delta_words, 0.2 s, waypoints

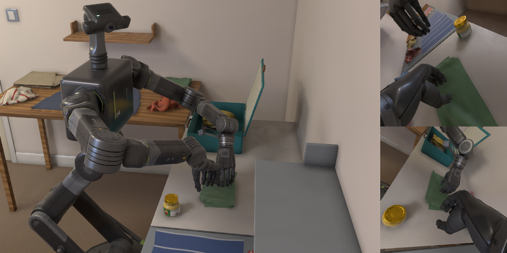R 38 818 1206, 0 100 0, 47 0 88, 28, tips 15 25 124, 21 69 125, 4 69 125, -13 69 122, -27 71 109. L 119 915 1382, 0 100 1, 12 -1 99, 34, tips 15 -23 125, 21 -71 125, 4 -71 125, -12 -72 122, -28 -74 109. Base. Camera 951, 0 44 90, 100 0 0

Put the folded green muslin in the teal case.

R right 0 close 1t500500500i500500500m500500500r500500500l500500500 L down 16 away 3 cw 2 open 1t500500500i501500500m500500500r500500500l500500500 B500500500
